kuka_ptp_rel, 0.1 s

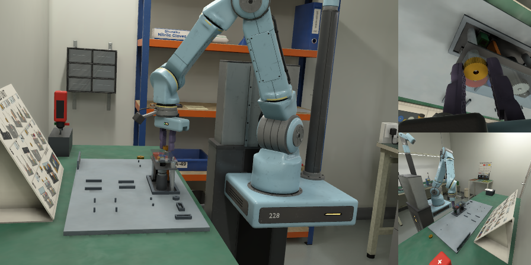R joints 51 22 -58 133 19 45 88, 4 -339 114, 0 0 -100, 79 61 0, 23. Torso joints 498. Base. Camera 1244 -527 383, -96 23 -18, 22 97 6

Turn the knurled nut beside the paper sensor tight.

PTP_REL {A1 -2.49, A2 1.77, A3 -4.02, A4 0.50, A5 2.49, A6 1.61, A7 8.19}
GRIP(17.6)
